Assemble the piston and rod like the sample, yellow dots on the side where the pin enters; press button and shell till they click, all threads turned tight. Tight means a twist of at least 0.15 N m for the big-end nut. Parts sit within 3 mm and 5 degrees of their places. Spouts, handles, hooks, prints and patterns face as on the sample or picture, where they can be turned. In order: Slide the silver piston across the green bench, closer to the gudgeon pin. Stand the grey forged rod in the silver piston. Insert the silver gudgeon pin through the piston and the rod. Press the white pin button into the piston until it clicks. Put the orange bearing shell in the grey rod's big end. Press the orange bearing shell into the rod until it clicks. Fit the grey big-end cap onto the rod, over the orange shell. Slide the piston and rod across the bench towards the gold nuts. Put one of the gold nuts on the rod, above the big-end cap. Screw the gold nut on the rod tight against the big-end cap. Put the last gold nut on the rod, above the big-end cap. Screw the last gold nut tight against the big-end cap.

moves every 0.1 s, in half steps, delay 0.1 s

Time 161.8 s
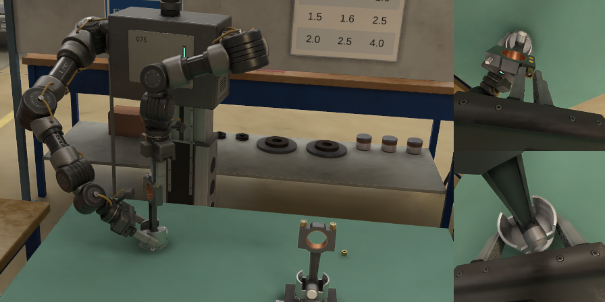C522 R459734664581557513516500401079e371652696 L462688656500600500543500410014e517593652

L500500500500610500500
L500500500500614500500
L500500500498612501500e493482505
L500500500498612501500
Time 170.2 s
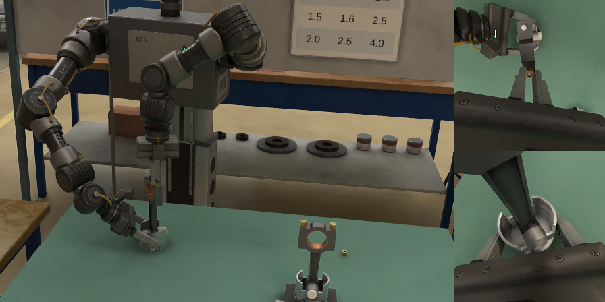C522 R459734664581557513516500401079e371652696 L462689656500600500599500517013e511580656

L500500500500482500510
L500498500500460500509
L500498500500428500500e504504499
L500498500500404500500
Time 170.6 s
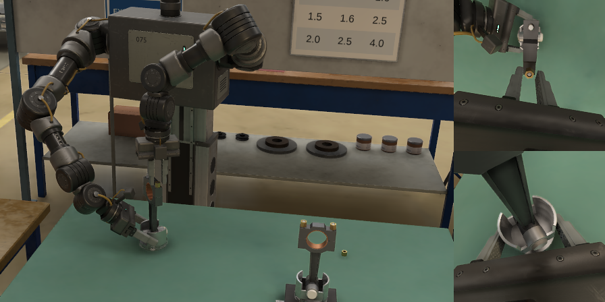C522 R459734664581557513516500401079e371652696 L462688656500600500590500544022e511581656

L500498500500394500500
L500498500500388500500
L501500502500388500500
L501500502500390500500e507510495
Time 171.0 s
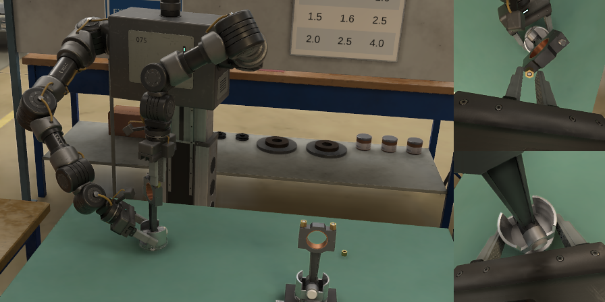C522 R459734664581557513516500401079e371652696 L462688656500600500532500595022e514585655

L500500500500390500500
L498500501500390500500
L500500500500388500500
L500500500500390500500
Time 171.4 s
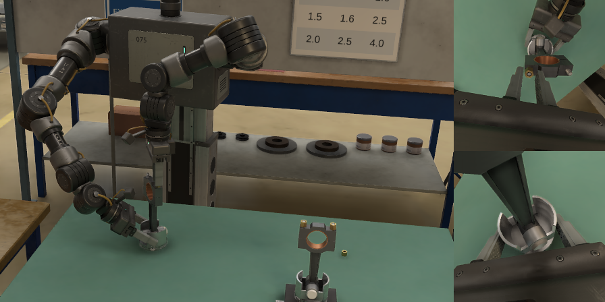C522 R459734664581557513516500401079e371652696 L462688656500600500454500589022e515588653

L500500500500390500500e503512497
L500500500500390500500
L501500502500390500500
L501500502502390499500
